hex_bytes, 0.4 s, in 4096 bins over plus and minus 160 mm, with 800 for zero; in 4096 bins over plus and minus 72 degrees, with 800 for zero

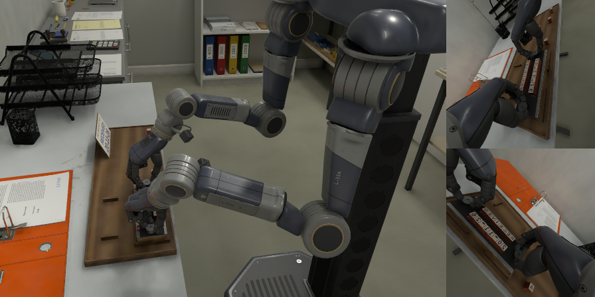R -187 664 867, 1 100 0, -89 1 -46, 15, tips 14 32 124, 25 62 125, 5 63 125, -10 41 62, -21 40 56. L -146 660 691, 0 100 0, 78 0 -62, 16, tips 16 -33 124, 24 -62 124, 6 -65 126, -10 -40 62, -21 -39 56. Base. Camera 1461, 2 54 84, 100 -4 0

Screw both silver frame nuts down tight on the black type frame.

80F8048007FD7FEA19FEF80080080080080080080080080080280B7CC7F68077DD7F180D8038047FCA0AFE88097E27F47FE80A8047F78037FB8027F47E17F78037EF800800800
